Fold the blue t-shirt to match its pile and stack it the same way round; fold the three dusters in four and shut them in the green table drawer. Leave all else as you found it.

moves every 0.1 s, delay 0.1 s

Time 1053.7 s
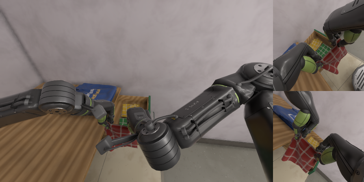C537 R496590311485595526481471594000t514536624i521548625m504548625r487547622l472549609e578537306 L476589314507599492455496411000t515465624i521451625m505453625r487453622l472451609e387558283 E500536

hold
hold
hold
hold
hold
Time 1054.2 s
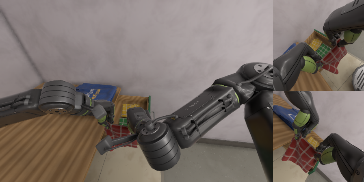C537 R496590311485595526481471594000t514536624i521548625m504548625r487547622l472549609e578537306 L476589314507599492455496411000t515465624i521451625m505453625r487453622l472451609e387558283 E500536

R500503499 L500503499
R499508500 L499508500
R497514501499499500500 L497514500499499500500
R496518502 L497518501
R497520502499499500500 L497519501499499501500
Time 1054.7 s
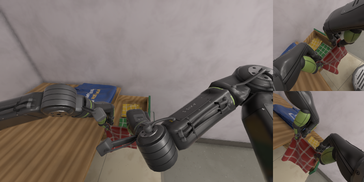C537 R495593312485595526481472594000t514536624i521548625m504548625r487547622l472549609e577539307 L475593315508599491455496411000t515465624i521451625m505453625r487453622l472451609e386560282 E500536

R497519502 L497519502
R498519503499499500500e499511503 L498519502
R499519504e499510502 L499518503500499501500
R500518504499500500500e501511502 L500518503499499501500
R500519503e500513502 L501519503
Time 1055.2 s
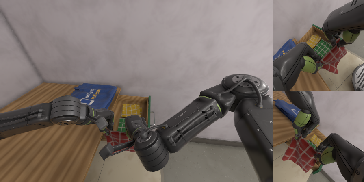C537 R493605314485596524479473594000t514536624i521548625m504548625r487547622l472549609e575546308 L473604316507599490457494410000t515465624i521451625m505453625r487453622l472451609e385565280 E500536

R501520504499500500500e503513502 L501520504499500500500
R501521505498499500500e502513500 L501521505499500501500
R502520507e504511500 L501520506499500501500
R503519507499500500500 L502520506498500501500
R502514509499501500500 L502514508
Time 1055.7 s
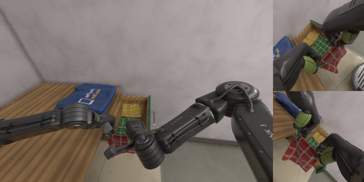C537 R493616316485597521478476595000t514536624i521548625m504548625r487547622l472549609e576553309 L473615319505599487457491410000t515465624i521451625m505453625r487453622l472451609e386570280 E500536

R502512510 L502511510
R503507513 L502507513
R503505515 L503505516
R503503519 L503504519
R503503521e507498499 L503503521
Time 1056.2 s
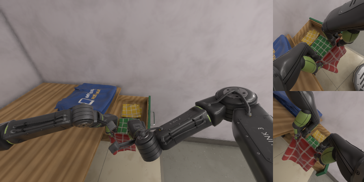C537 R494622323485597520479477595000t514536624i521548625m504548625r487547622l472549609e578557308 L474621325505599486457490410000t515465624i521451625m505453625r487453622l472451609e389573283 E500536

R504503521e505497498 L503502522
R503503521e505498498 L503503522e509500510
R503504520e504500499 L503504520
R503502520 L502502520
R504506519 L502507518
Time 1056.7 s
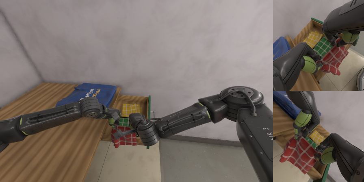C537 R495624335485597520479477595000t514536624i521548625m504548625r487547622l472549609e581556308 L476623337505599486457490410000t515465624i521451625m505453626r487453622l472451609e393573287 E500536

R503506519 L502507518
R503507519 L503507518
R503508518 L503508518
R503508517 L502508517
R503508516e497502501 L502509517
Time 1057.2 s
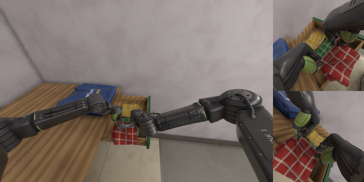C537 R496629345485597520479477595000t514536624i521548625m504548625r487547622l472549609e581558307 L477628348505599486457490410000t515465624i521451625m505453626r487453622l472451609e398575291 E500536

R503510516 L502510516
R502511516 L502511515
R502512515500500500500 L502512514
R503514513 L501514514
R503514513 L501514514e512503506
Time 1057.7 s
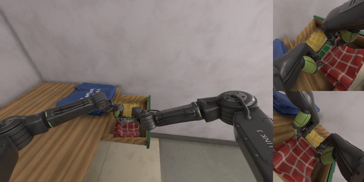C537 R497634354485597520479477595000t514536624i521548625m504548625r487547622l472549609e580560308 L478633356505599486457490410000t515465624i521451625m505453626r487453622l472451609e403578294 E500536

R502514513 L502514513
R502514514 L502514513
R503514513 L501515512
R502510510 L501510510
R502507506 L501507507
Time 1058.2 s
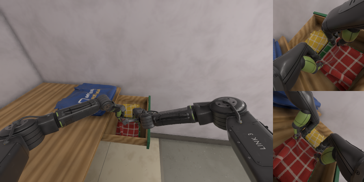C537 R498643362485597520479477595000t514536624i521548625m504548625r487547622l472549609e577567308 L479642364505599486457490410000t515465624i521451625m505453626r487453622l472451609e409582296 E500536

R501503503 L500503503
R501500501
hold
hold
R501499500t505535482i497481490m500492495r500502500l500501500 L501499500t505464481i497520489m500509494r500498500l500498500
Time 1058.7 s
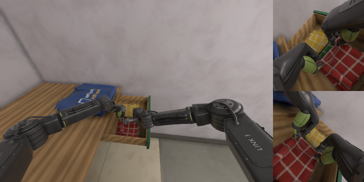C537 R498645364485597520479477595000t514536624i521548625m504548625r487547622l472549609e576569308 L479644366505599486457490410000t515465624i521451625m505453626r487453622l472451609e411583297 E500536

R501500501t503518492i499498498m500503498r499511501l499509501 L501500501t502481492i499502498m499496498r500492500l499493501
R501500503t501496500i500514501m500515501r499519500l499517501 L501500503t500503500i500487501m498483500r499483500l499482501
R501500504t501488501i500520501m500519501r500516500l500517500 L501500505t499512501i499482501m498484500r500481500l500481500
R501499505t501483502i500520500m501517500r501508499 L501499506t499517502i500481500m499484500l501489499
R501499506t500489501i500511499m501509499r501507499l501507499e497496501 L500498506t499511501i500490499r501493500l501493499
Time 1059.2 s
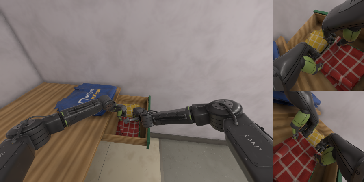C537 R499646366485597520479477595019t515530624i521564626m503564626r487565622l472566610e576569308 L479645368505599486457490410018t515470624i521436626m504437625r487435622l472433610e412583298 E500536

R502498506t500497500i500503499m501503500 L501497506t500503500i500497499
R502496506i500499500r500504500 L501497506i500501500
R502495506 L501496506
R501495507 L500495506
R502494507 L500493506
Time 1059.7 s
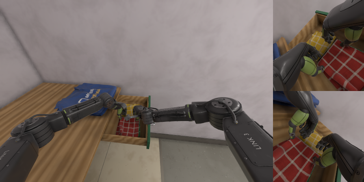C537 R500645369485597520479477595031t515524624i521570625m504570625r488570621l472571609e575567308 L479644372505599486457490410030t515476624i521430626m504430625r488430622l472428609e415582299 E500536

R502492506 L500492506
R502488504 L500488506
R502484503 L500484505
R503478502 L499478503
R504472500e505480500 L497472500
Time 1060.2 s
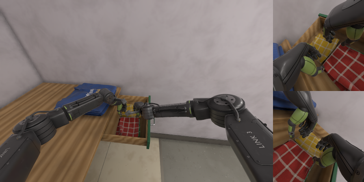C537 R500639373485597520479477595031t515524624i521570625m504570625r488570621l472571609e575564308 L479638375505599486457490410030t515476624i521431626m504430625r488430622l472428609e417580301 E500536

R504465497502500501500e509476499 L496464498502500500500
R503460494504500501500e512476496 L497460495503500499500
R503458492504500501500e511477496 L497458493504500498500
R503460489504500501500e513477494 L496460490504500498500
R503461488504500501500 L495460489503500498500
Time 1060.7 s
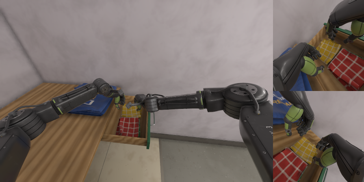C537 R502620371484596525479472594031t515524624i521570625m504570625r488570621l472571609e581552307 L477619374507599491457495410030t515476624i521431626m504430625r488430622l472428609e411573300 E500536

R502466488 L496465489502500499500e488483496
R502479492501500500500 L498479493
hold
L500500499
R500499500
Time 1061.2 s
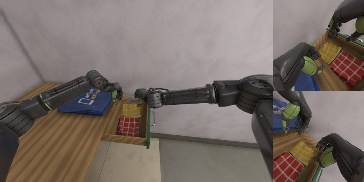C537 R503608367483595528480469593031t515524624i521570625m504570625r488570621l472571609e585544305 L475607371508599494457498410030t515476624i521431626m504430625r488430622l472428609e405566298 E500536

R500499499500499500500 L500498498
R500498498499497500500 L497495493
R501499497499494499500 L495490486501500499500
R501499496498491498500 L492486478
R501500494497488497500 L488483473502500499500
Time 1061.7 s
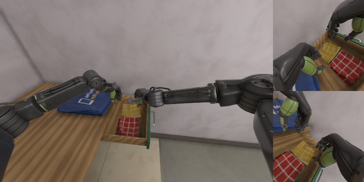C537 R503609367483595525473471592031t515524624i521570625m504570625r488570621l472571609e586544304 L474605367509599495457499410030t515476624i521431626m504430625r488430622l472428609e403566296 E500536

R500500494496487497500 L487482472
R500501493496487497500 L488483473501500499500
R499502493496487497500e496484498 L489484474501500499500
R500503493496487497500 L489485476
R499502493497487497500e493487499 L489486477501500500500
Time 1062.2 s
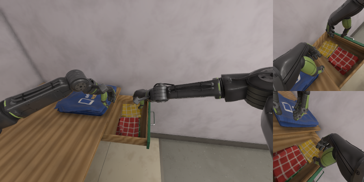C537 R503610363484598514451479584031t515524624i521570625m504570625r488570621l472572609e587538303 L467597353511599498457503410030t515476624i521431626m504430625r488430622l472428609e391564287 E500536

R499503492497487496500e495494500 L489489478501500500500
R498503492497486495500e496499501 L490489479501501500500
R497505492498486494500e496504503 L490489481
R496507491498486494500 L490490481
R495508491498486494500 L491490481500500499500
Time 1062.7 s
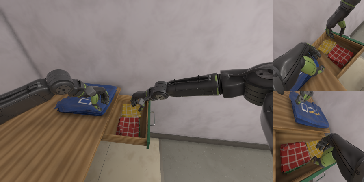C537 R502613359490599506430489570031t515524624i521570625m504570625r488570621l472572609e584535303 L461591342511599499457504410030t515476624i521431626m504430625r488430622l472428609e384561278 E500536

R494510491498486495500 L491491481
R494511490498486495500 L491491482
R493512490499486494500 L491491483500501500500
R492513490499486494500 L492491484501501500500
R490515490498486494500 L491492484
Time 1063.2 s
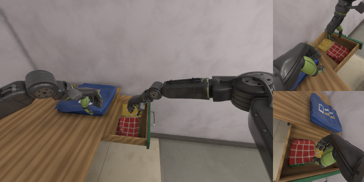C537 R498619355500600501413499550031t515524624i521570625m504570625r488570621l472572609e582543306 L455587333512599500456505410030t515476624i521431626m504430625r488430622l472428609e378560269 E500536

R490516489498486494500 L492493484
R489517489498486494500 L492493486
R489517489498486495500 L492494487
R489518489498486495500e481515505 L492495488501501500500
R489518489499487495500e479513505 L493496489
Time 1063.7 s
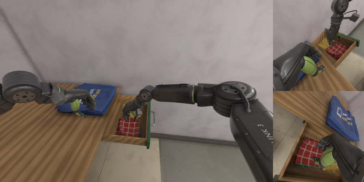C537 R493629349510599498404511526031t515524624i521570625m504570625r488570621l472572609e574552309 L450584326512599501456506410030t515476624i521431626m504430625r488430622l472428609e374558261 E500536

R490515491499489495500e482512503 L495497491
R493511493499492497500e486509502 L497498494
R497506496 L499498497
R500501498500499499500
L501499499
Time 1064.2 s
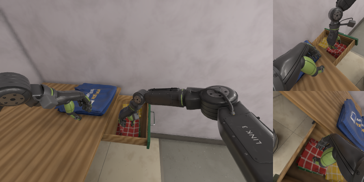C537 R489635346517599498402517511031t515524624i521570625m504570625r488570621l472572609e567557311 L448583323512599501455507411030t515476624i521431626m504430625r488430622l472428609e372558256 E500536

hold
R501499499
hold
R501500499
R502502499
R502504498
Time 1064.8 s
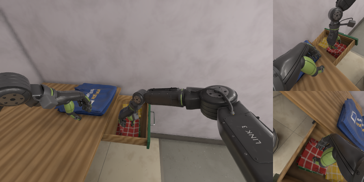C537 R489635346518598498402518511031t515524624i521570625m504570625r488570621l472572609e566557311 L448583323512599501455507411030t515476624i521431626m504430625r488430622l472428609e372558256 E500536

R502505498
R502504497
R502504497
R502504498
R501505498
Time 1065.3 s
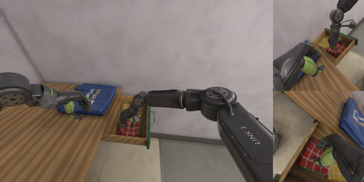C537 R489638345518598498402518511031t515524624i521570625m504570625r488570621l472572609e567558311 L448583323512599501455507411030t515476624i521431626m504430625r488430622l472428609e372558256 E500536

R501505498
R501505498
R501504499
R501504499
R501505499
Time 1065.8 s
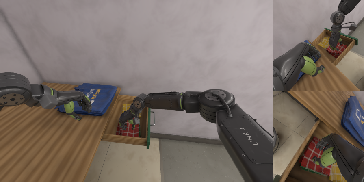C537 R490641344518598498402518511031t515524624i521570625m504570625r488570621l472572609e567560311 L448583323512599501455507411030t515476624i521431626m504430625r488430622l472428609e372558256 E500536

R501505499
R500505499
R500504499
R501504500
R501505500
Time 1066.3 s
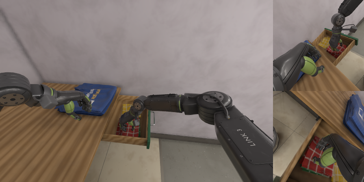C537 R490644344518598498402518511031t515524624i521570625m504570625r488570621l472572609e566562310 L448583323512599501455507411030t515476624i521431626m504430625r488430622l472428609e372558256 E500536

R500505499
R498504499
R497503499
R496502500
R496502500
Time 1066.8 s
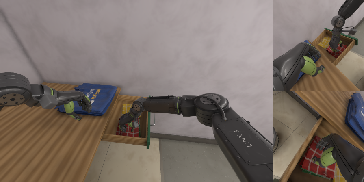C537 R488647344518598498402518511031t515524624i521570625m504570625r488570621l472572609e565565310 L448583323512599501455507411030t515476624i521431626m504430625r488430622l472428609e372558256 E500536

R496501500
R496500500
R495500500
R495501499
R495501499
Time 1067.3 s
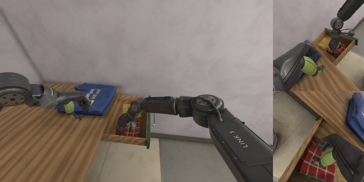C537 R486648345517598498402518511031t515524624i521570625m504570625r488570621l472572609e562566310 L448583323512599501455507411030t515476624i521431626m504430625r488430622l472428609e372558256 E500536

R496501500e493499500
R496501500
R496501500
R496502500
R496502500
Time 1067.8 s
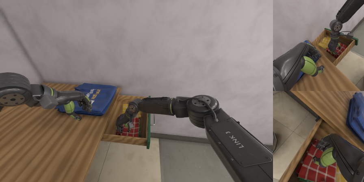C537 R483650345518598498402518511031t515524624i521570625m504570625r488570621l472572609e559567311 L448584323512599501455507411030t515476624i521431626m504430625r488430622l472428609e372558256 E500536

R496501499
R497501500
R499500500
R500499499
hold
hold
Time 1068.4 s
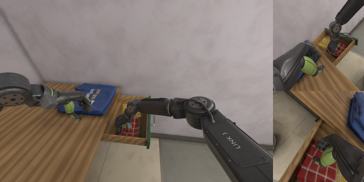C537 R481651345517598498402518511031t515524624i521569625m504570625r488570621l472572609e556568310 L448583323512599501455507411030t515476624i521431626m504430625r488430622l472428609e372558256 E500536

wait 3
R500498500
hold
hold
R501499499
hold
R500499499
R499499499
R497499499
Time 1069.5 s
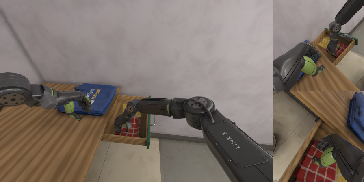C537 R481650346517598498402518511031t515524624i521569625m504570625r488570621l472572609e556568310 L448583323512599501455507411030t515476624i521431626m504430625r488430622l472428609e372558256 E500536

R496499500
R495499500
R496500500
R496501499
R497502499
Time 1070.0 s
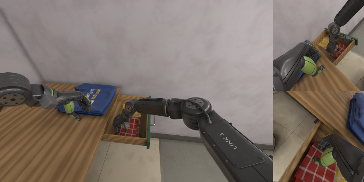C537 R478651346517598498402518511031t515524624i521569625m504570625r488570621l472571609e554569310 L448583323512599501455507411030t515476624i521431626m504430625r488430622l472428609e372558256 E500536

R498503500
R500503500
R501503499
R501504499
R501504499
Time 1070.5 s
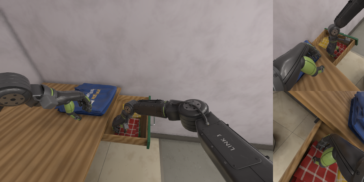C537 R477653346517598498402517511031t515524624i521569625m504570625r488570621l472572609e552571310 L448583323512599501455507411030t515476624i521431626m504430625r488430622l472428609e372558256 E500536

R501503499
R501503499m499500500
hold
R501499499500500500500
Ri500502501m500501501
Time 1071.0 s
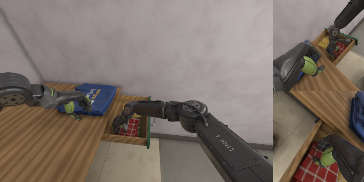C537 R477654346517599498402517511029t515524624i521568625m504568625r488570621l472572609e552572310 L448583323512599501455507411030t515476624i521431626m504430625r488430622l472428609e372558256 E500536

hold
Ri500502501m500501501
hold
Ri500503500
R502500499m500502500
R502496499
R502491499
R501485499
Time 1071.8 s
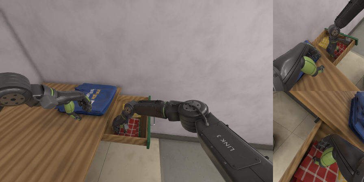C537 R477653346517599498402517511031t515524624i521570625m504570625r488570621l472572609e552571310 L448584323512599501455507411030t515476624i521431626m504430625r488430622l472428609e372558256 E500536

R501480499i500499500m500499500
R503477499500500501500
R507477499500500503500
R511478500500500503500i500499500
R514479500500500503500e519486500
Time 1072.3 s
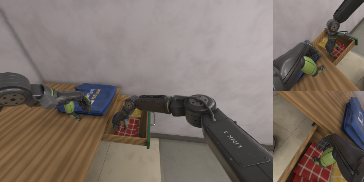C537 R478643346515599498402515511031t515524624i521570625m504570625r488570621l472572609e557566311 L448583323512599501455507411030t515476624i521431626m504430625r488430622l472428609e372558256 E500536

R515480500501500504500
R515481500501500506500
R516483500501500507500
R517483501501500507500
R518484502500500507500
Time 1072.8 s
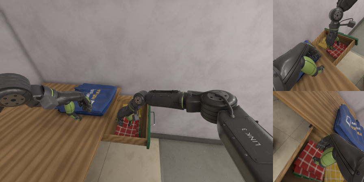C537 R486634347506600500401506511030t515524624i521569625m504569625r488570621l472572609e570561310 L448584323512599501455507411030t515476624i521431626m504430625r488430622l472428609e372558256 E500536

R519485502500500508500
R517489501501500507500
R513491501501500505500
R508495500
hold
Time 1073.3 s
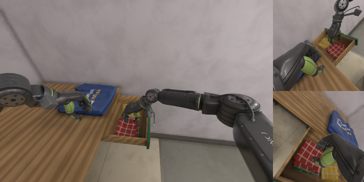C537 R493628348494600501401494511030t515524624i521569625m504569625r488570621l472572609e582562307 L448584323512599501455507411030t515476624i521431626m504430625r488430622l472428609e372558256 E500536

hold
hold
R507498498500501502500t500503500i500496500m500496500r500497500l500496500
R515496496501503505500t500504500i500495500m500495500r500495500l500495500e519500493
R524496495502504508500i500495500m500495500l500495500e532503486
